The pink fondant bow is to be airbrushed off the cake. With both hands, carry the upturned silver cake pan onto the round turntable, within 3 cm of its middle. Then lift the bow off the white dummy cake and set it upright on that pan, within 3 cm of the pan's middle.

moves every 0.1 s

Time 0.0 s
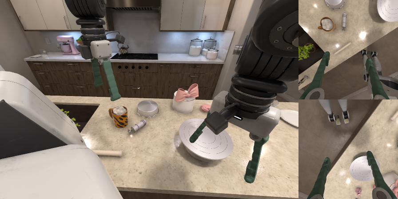C532 R547575298500600500433500574124e581482233 L463554348500600500567500426124e395473317

hold
R500503500 L500503500
R500510500e503510502 L501510500e501510504
R500518500499500501500e505519503 L501517501499500501500e502520505
R500524500e506525504 L500523501e501527506
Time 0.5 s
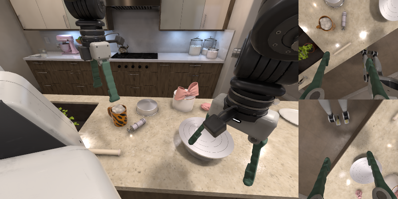C532 R546576297499600499433500574124e581482233 L462555347499600499567500426124e394472318

R500526501e506525504 L500526501e498528506
R500524500e505523504 L500524500e498526504
R500521500e504522503 L500521499e499524503
R500518500e504521502 L500519499e499523501
R500520500e504522503 L500520500e498524502
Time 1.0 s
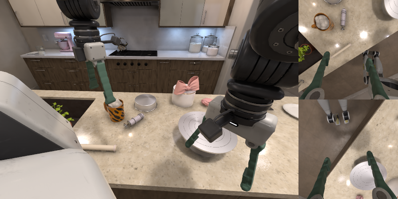C532 R543576295499600499433500574124e581484233 L459555344499600499567500426124e391475318

R500520500e504521502 L500520500e498523501
R500520500500500499500e504521502 L500520500e498523501
R500517500e503520502 L499518500501500500500e498522500
R500511500e502516501 L499512500e499518498
R500504500501500500500e501508499 Le499509498
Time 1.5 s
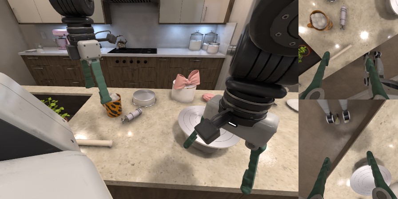C532 R541574293500600500433500574124e581483232 L457553342500600500567500426124e388475316

Re501502499
hold
hold
hold
R497502504500503503500 L504504507501504499496e502497499
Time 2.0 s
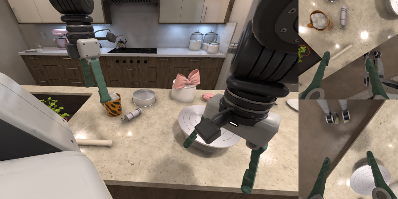C532 R541574293499600500434499575124e581483232 L457553343500600500566500425124e388475316

R493503508501506506500 L508507515502508498488e506493498
R490505512502510509500 L512510522503511498500e509496505
R487507515502512511500 L515512527503513498488
R484507517502513512500 L516513530504514498500
R483507518503513513500 L516513531504515497492
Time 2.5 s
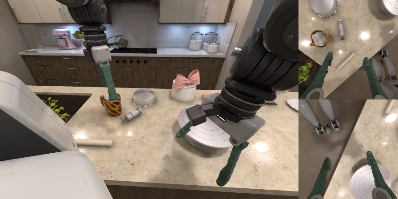C532 R534577301482598506452486586124e588491234 L464559356504600505547503412102e393474320

R481507517503513513500 L516513531505516497500
R481507517503513513500 L516513530505516497492
R481507518503514513500 L516512529505515497500
R481507518503514513500 L516512530505515497492
R480507518503513513500 L516512530505515497500
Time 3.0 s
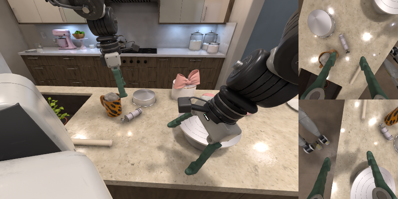C532 R524581310462591518480473594124e597506237 L473566373511599510520508402082e398477330

R480507519503513513500 L516513529505515497493
R479507519503514513500 L516513528505515497500
R480507519503514513500 L515512528505515497493
R480507520504513514500 L515511528505515497500
R481507521504513514497 L515511527505515497493
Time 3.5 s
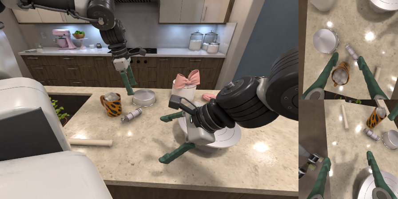C532 R513585321447578534512467594124e603523239 L481572388519597514492516402066e403481338

R481508521503513513500 L515512527505515497500
R481508522503514513500 L515512527505515497495
R481508523503514513500 L515511527506515497500
R483509524503513513500 L515511527506515497500
R485509524503513513500 L515511526505515497500
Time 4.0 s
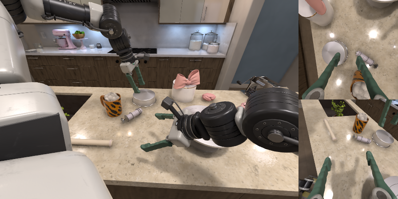C532 R503589334441562551542470585121e603541242 L490579403528595516465525410056e409486345

R486510525503514513500 L515511526505515497500
R487511526503514513500 L515511525505515497500
R488512527503514513500 L514511525505515497500
R491512529503514512500 L514511525506515497500
R493513530504514512500 L514511525506515497500
